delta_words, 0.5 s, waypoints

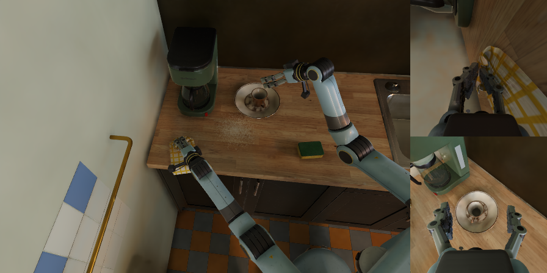R 229 819 786, -49 65 58, 76 0 65, 104. L -182 1015 600, -48 37 79, 20 93 -32, 3. Camera 1034, -5 85 52, 100 6 0

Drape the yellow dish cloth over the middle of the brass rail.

R right 0 tipaway 0 L left 2 up 76 near 1 tipaway 0 close 3
